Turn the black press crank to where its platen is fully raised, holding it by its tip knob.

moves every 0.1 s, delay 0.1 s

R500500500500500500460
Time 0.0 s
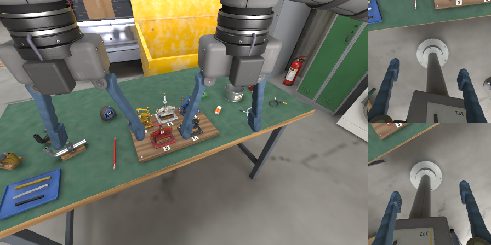C542 R518559308500600500599500515124e598516313 L462558300500600500599500515124e383520294

R498502507500501500460
R495506518500502500460
R491511534500504500500
R486517550500505500460
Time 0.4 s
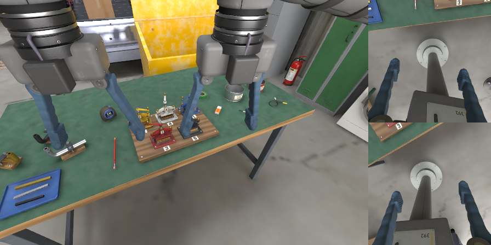C542 R516561312500600500599500513098e597516314 L462558300500600500599500515124e383520294

R483521561500507500460
R482523566501507500460
R482525568501508500460
R482526568501508500460
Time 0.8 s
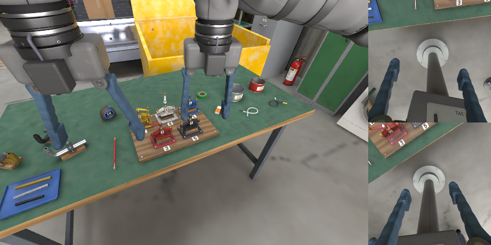C542 R511567333500600499600500505063e591519318 L462558300500600500599500515124e383520294

R482527568501508500477
R482528568501508500500e468517517
R482530567502507500500
R482532566502507500500
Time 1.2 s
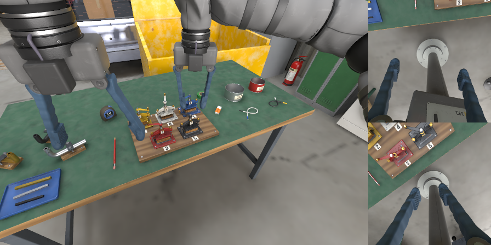C542 R505576355500600498600500496040e580524323 L462558300500600500599500515124e383520294

R482534565502507500500
R482536563502508500500
R483540561502508500500
R483544558502508500500
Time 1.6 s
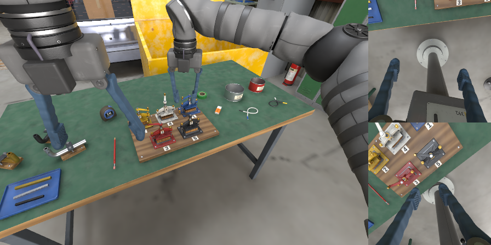C542 R499588375500600499599499487040e566531328 L462558300500600500599500515124e384520294

R486544550502507500500
R489539538502506501500
R493528525
hold
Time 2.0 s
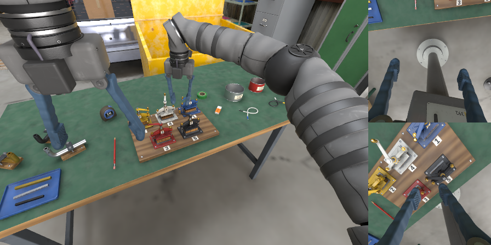C542 R495601389500600499598500480040e552539329 L462558300500600500599500515124e384520294

hold
R499501501501500500500
hold
hold
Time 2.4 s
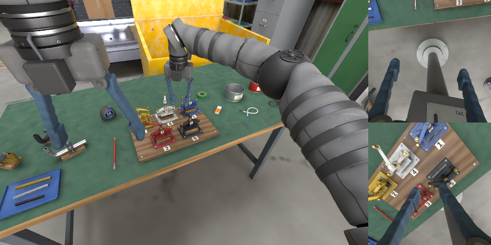C542 R494602390500600500598500480040e551540329 L462558300500600500599500515124e383520294

R500506500
R499512500500500500490
R499519499
R499521498500500500484
R499521498
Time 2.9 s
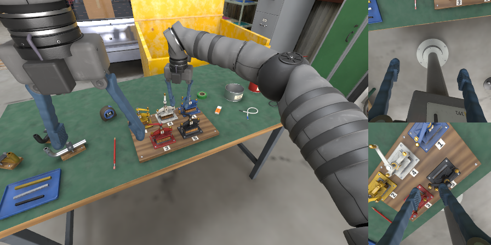C542 R494606390500600500598500480039e552543330 L462558300500600500599500515124e383520294

R500518499
R500515500
R500510500
R500506500
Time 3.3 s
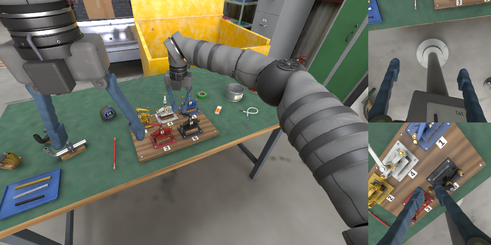C542 R494612390500600500598500480024e552546330 L462558300500600500599500515124e383520294

hold
hold
R500500500500500500476
hold
hold
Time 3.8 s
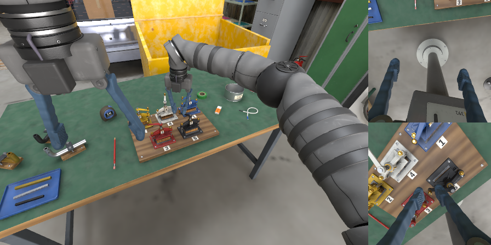C542 R494613390500600500598500480024e553546330 L462558300500600500599500515124e383520294

hold
hold
hold
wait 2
R498500495
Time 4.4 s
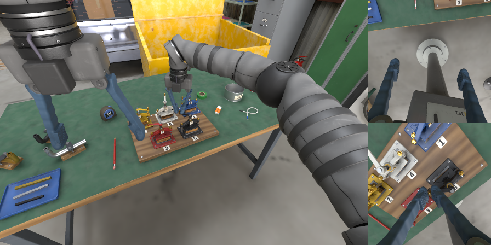C542 R494613390500600500598500480007e553546330 L462558300500600500599500515124e383520294

R497500488e510503501
R498500478
R501500471
R511500465
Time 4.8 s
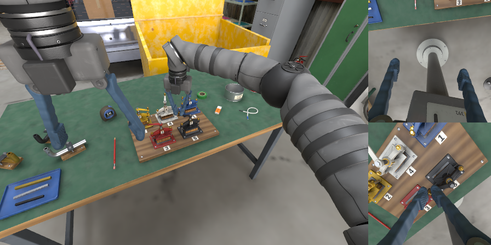C542 R494613384500600501598500480007e558547330 L462558300500600500599500515124e383520294

R521500463
R534500469
R543500479
R547500495
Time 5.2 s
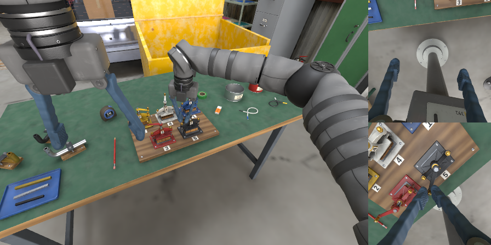C542 R502613374500600501598501480007e574546330 L462558300500600500599500515124e383520294

R548500509
R542500525
R533500537
R518500546
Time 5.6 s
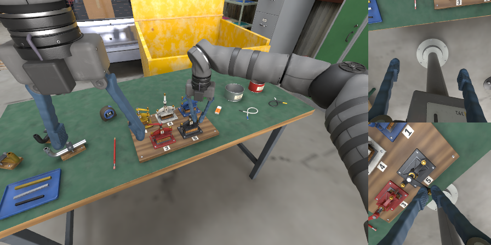C542 R516613379500600500598500480007e582545328 L462558300500600500599500515124e383520294

R503500549
R487499547
R473499542
R461499530
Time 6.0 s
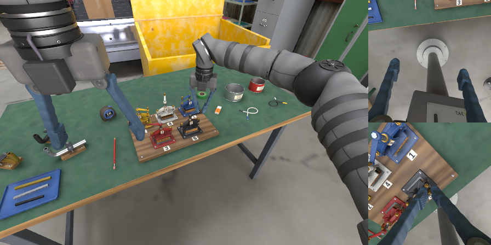C542 R515613394500600499598500480007e568546330 L462558300500600500599500515124e383520294

R453499517
R451499501
R453499486
R461499471e496502500
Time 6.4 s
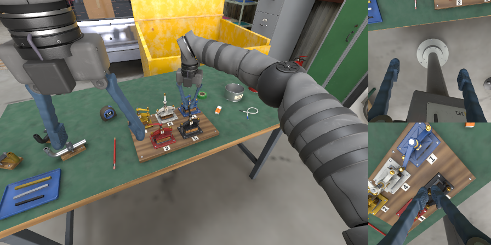C542 R501613397500600500598500480007e551546330 L462558300500600500599500515124e384520294

R471500461
R487500455
R501500453
R517500456
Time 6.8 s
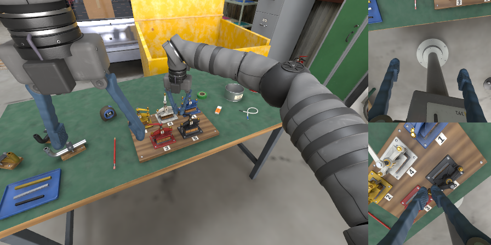C542 R494613384500600501598500480007e559546330 L462558300500600500599500515124e383520294

R530500462
R541500475
R547500488
R548500505
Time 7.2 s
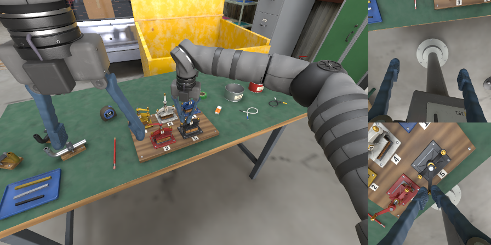C542 R505612373500600501598501480007e576546329 L462558300500600500599500515124e383520294

R545500520
R536500534
R525500544
R508500549
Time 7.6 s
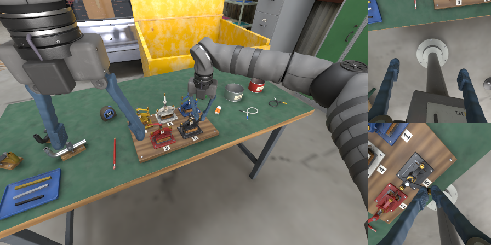C542 R517612381500600499598500480007e581545328 L462558300500600500599500515124e383520294

R493500549
R478500543
R466500535
R456500522
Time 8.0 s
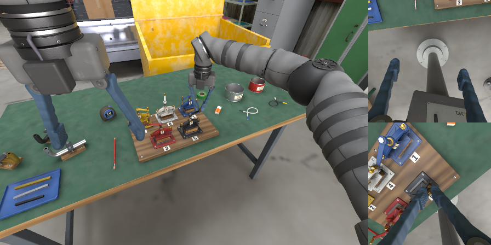C542 R513612396500600499598500480007e565545330 L462558300500600500599500515124e383520294

R451500508
R452500491
R457500477
R468500465e509500501
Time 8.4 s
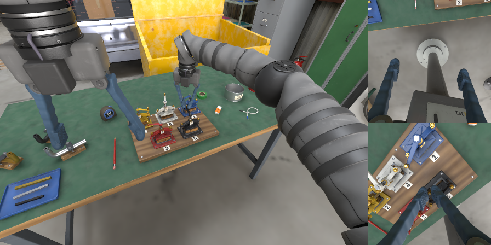C542 R499612395500600500598500480007e551546330 L462558300500600500599500515124e384520294

R480500456e526500502
R496500453e540500501
R511500454e547499500
R526500460e552499497
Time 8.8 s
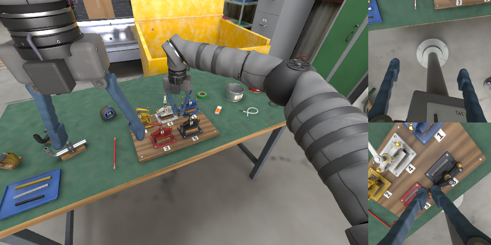C542 R494612381500600502598500480007e562545330 L462558300500600500599500515124e383520294

R537500469e552500495
R545500484
R549500498
R546500515
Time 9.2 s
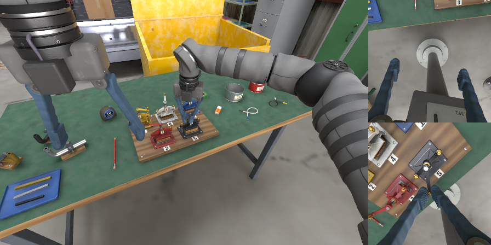C542 R507612373500600500598501480007e578545329 L462558300500600500599500515124e383520294

R540500528
R528500536
R517500540
R505500536
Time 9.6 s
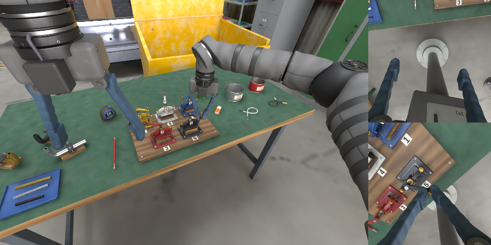C542 R518611383500600499598500480007e581545328 L462558300500600500599500515124e383520294

R498500532
R494500525
R492500519
R492500514
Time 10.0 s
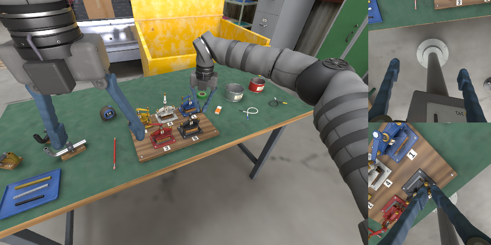C542 R517611391500600499598500480007e573545329 L462558300500600500599500515124e383520294

R493500511
R493500509
R494500507
hold
